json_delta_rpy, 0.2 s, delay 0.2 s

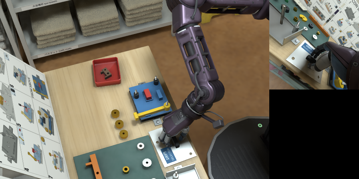R 488 42 867, -1 1 -100, 100 2 -1, 25, tips 13 21 104, 20 58 105, 5 58 105, -8 34 55, -18 33 50. Base. Camera 766 552 1923, -18 -56 -81, -94 34 -3

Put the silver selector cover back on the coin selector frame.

{"arm": {"grip": 0.18, "thumb": {"thumb_x": -0.1, "thumb_y": 2.5, "thumb_z": 0.0}, "index": {"index_x": 0.0, "index_y": -2.5, "index_z": 0.0}, "middle": {"middle_x": 0.0, "middle_y": -3.5, "middle_z": 0.0}}}
